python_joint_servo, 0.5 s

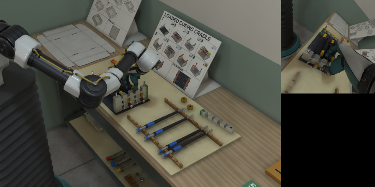R joints 7 65 94 98 -80 -62, 398 -441 108, -2 2 -100, 42 91 0, 32, tips 15 23 124, 24 70 125, 7 70 125, -10 41 65, -21 39 59. Torso joints 348. Base. Camera -828 -1203 1138, 70 41 -59, 50 -87 0
arm.servo_j([0.118, 1.126, 1.635, 1.713, -1.391, -1.089])
arm.gripper.move(0.032)
arm.move_thumb(0.015, 0.023, 0.124)
arm.move_index(0.024, 0.070, 0.125)
arm.move_middle(0.007, 0.070, 0.125)
arm.move_ring(-0.010, 0.041, 0.065)
arm.move_little(-0.021, 0.039, 0.059)
torso.move(0.348)
base.move(0.000, 0.000, 0.000)

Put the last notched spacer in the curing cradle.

arm.servo_j([0.080, 1.288, 1.714, 1.847, -1.311, -1.047])
arm.move_index(0.024, 0.071, 0.125)
arm.move_middle(0.007, 0.071, 0.125)
